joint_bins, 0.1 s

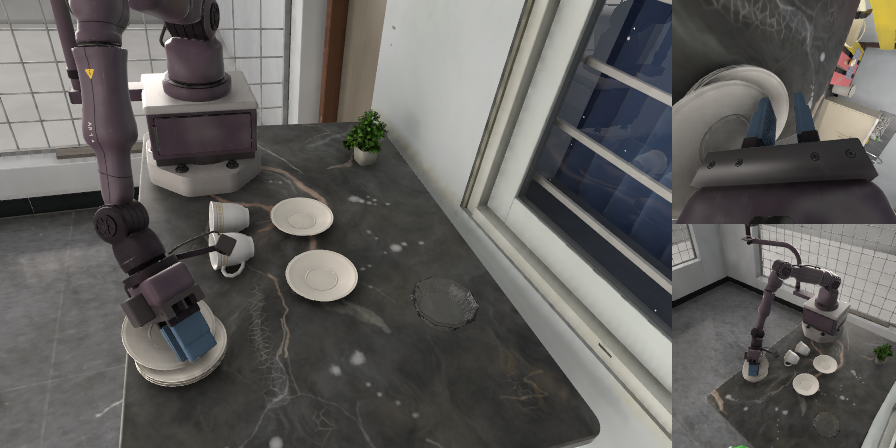R joints 25 61 8 95 -78 -28 122, 514 -72 797, 62 35 -71, 61 35 71, 25. Camera 911 -66 1302, -73 31 -61, 33 94 9

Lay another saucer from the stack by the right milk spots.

131 123 128 135 128 125 126 68
